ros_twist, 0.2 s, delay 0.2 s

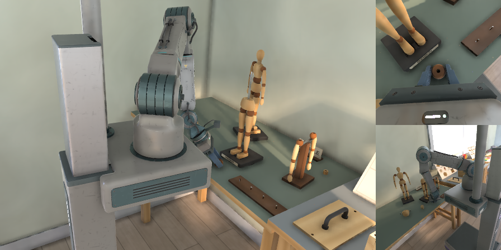R 386 169 19, 53 -31 -79, -50 -87 0, 35. Base. Camera -262 -812 703, 41 81 -41, 90 -44 4

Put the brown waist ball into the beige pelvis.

twist: {linear: {x: 0.017, y: 0.020, z: 0.164}, angular: {x: -0.01, y: 0.00, z: 0.17}}
gripper: {position: 0.031}
cmd_vel: {linear: {x: 0.000, y: 0.000}, angular: {z: 0.00}}
